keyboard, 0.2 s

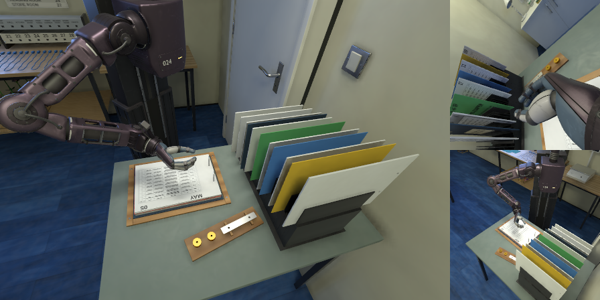R -77 488 472, 97 3 26, 22 41 -89, 13, tips 13 26 105, 17 52 105, 4 52 105, -10 53 102, -23 54 92. Base. Camera 660, 4 70 72, 100 -6 0

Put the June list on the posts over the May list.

> d30 f1 w27 k8 e2 l3 x1
